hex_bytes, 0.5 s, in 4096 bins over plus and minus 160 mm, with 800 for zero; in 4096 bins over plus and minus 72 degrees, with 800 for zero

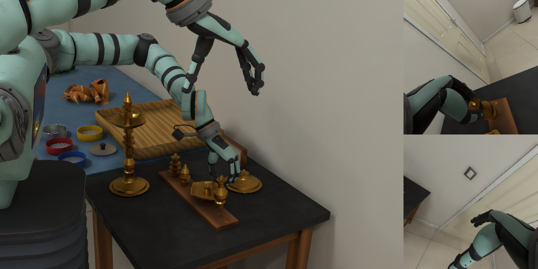R 38 211 663, 0 100 0, 98 0 18, 81, tips 13 -10 103, 18 89 104, 3 90 105. L 78 579 1044, 0 100 0, -87 0 49, 21, tips 13 -19 105, 17 -53 105, 3 -53 105. Base. Camera 701, 2 40 92, 100 -5 0

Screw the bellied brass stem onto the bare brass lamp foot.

8008008008008008000008008008008008008008008008006CB8287627FF8007FAEC9800800800800800800800800800800800800
